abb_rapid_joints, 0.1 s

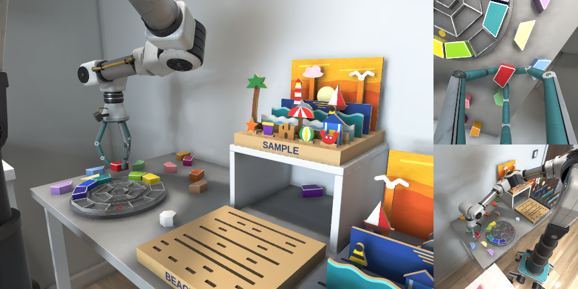R joints 65 2 -93 79 66 -81 17, 532 139 42, 0 0 -100, 47 88 0, 40, tips 0 -28 199, 22 14 199, -22 14 199. Torso joints 496. Base. Camera -278 -513 346, 91 35 -24, 35 -94 -2
MoveAbsJ [64.8,2.5,-93.1,79.1,65.7,-81.5,17.1], vmax, fine, tool0;
g_MoveTo 40.0;
Set_thumb [0.0,-27.5,199.2];
Set_index [22.1,13.8,198.5];
Set_middle [-21.8,13.5,199.3];
Set_torso [495.6];
Set_base [0.0,0.0,0.0];

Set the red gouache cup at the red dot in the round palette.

MoveAbsJ [67.7,7.9,-93.4,91.0,67.6,-84.0,6.2], vmax, fine, tool0;
g_MoveTo 25.4;
Set_thumb [0.0,-21.2,198.0];
Set_index [19.6,9.2,198.0];
Set_middle [-17.9,9.1,198.3];
Set_base [0.1,-0.2,0.0];
